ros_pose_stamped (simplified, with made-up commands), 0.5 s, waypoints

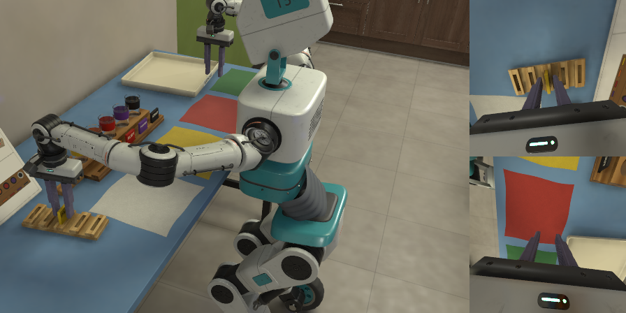R 397 -316 148, 1 0 -100, 100 1 1, 40. L 492 499 48, 0 0 -100, 99 15 0, 28. Base. Camera -295 1360 961, 28 -79 -55, -93 -36 4
right_pose: {position: {x: 0.3974, y: -0.3164, z: 0.1480}, orientation: {x: 0.703, y: 0.711, z: 0.001, w: 0.003}}
right_gripper: {position: 0.0400}
left_pose: {position: {x: 0.4922, y: 0.4987, z: 0.0476}, orientation: {x: 0.653, y: 0.758, z: -0.001, w: 0.000}}
left_gripper: {position: 0.0280}
base: {forward: 0.0000, left: 0.0000, turn_left: 0.000}

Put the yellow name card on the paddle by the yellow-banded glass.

right_pose: {position: {x: 0.3974, y: -0.3165, z: 0.1481}, orientation: {x: 0.703, y: 0.711, z: 0.002, w: 0.003}}
left_pose: {position: {x: 0.4925, y: 0.4980, z: 0.0456}, orientation: {x: 0.653, y: 0.758, z: 0.000, w: 0.001}}
left_gripper: {position: 0.0000}
